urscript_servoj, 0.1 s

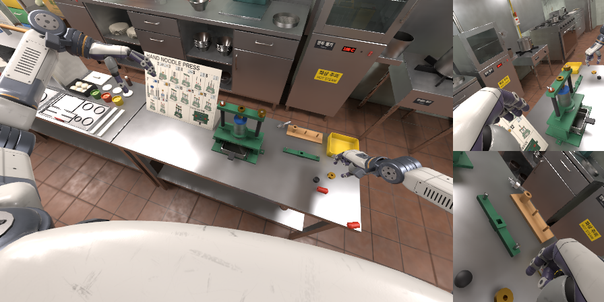R joints 42 71 -75 90 68 -22 8, 512 -409 850, 0 0 -100, 95 32 0, 29, tips 15 17 124, 15 77 125, 6 44 74, -10 40 66, -21 39 60. L joints 54 58 -33 67 116 -88 -44, 567 375 1143, -14 -42 -90, -59 76 -26, 90, tips 15 6 124, 20 -99 125, 4 -99 125, -12 -99 121, -28 -99 105. Torso joints 808. Base. Head 9 58. Camera 118 11 1505, 52 8 -85, 16 -99 0
servoj([0.7247, 1.2397, -1.3169, 1.5776, 1.1850, -0.3828, 0.1312]) # right
rq_move(178) # right
set_thumb([0.015, 0.017, 0.124]) # right
set_index([0.015, 0.077, 0.125]) # right
set_middle([0.006, 0.044, 0.074]) # right
set_ring([-0.010, 0.040, 0.066]) # right
set_little([-0.021, 0.039, 0.060]) # right
servoj([0.9497, 1.0077, -0.5771, 1.1708, 2.0306, -1.5309, -0.7749]) # left
rq_move(16) # left
set_thumb([0.015, 0.006, 0.124]) # left
set_index([0.020, -0.099, 0.125]) # left
set_middle([0.004, -0.099, 0.125]) # left
set_ring([-0.012, -0.099, 0.121]) # left
set_little([-0.028, -0.099, 0.105]) # left
set_torso([0.808])
set_base([0.000, 0.000, 0.0000])
set_head([0.1565, 1.0116])

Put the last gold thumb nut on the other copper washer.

servoj([0.7062, 1.2133, -1.3234, 1.5400, 1.1811, -0.3556, 0.1217]) # right
set_thumb([0.015, 0.016, 0.124]) # right
set_ring([-0.010, 0.041, 0.066]) # right
set_little([-0.022, 0.039, 0.060]) # right
servoj([0.9503, 1.0071, -0.5774, 1.1700, 2.0303, -1.5312, -0.7750]) # left
rq_move(15) # left
set_index([0.021, -0.100, 0.125]) # left
set_base([0.000, 0.000, -0.0001])
set_head([0.1555, 1.0115])
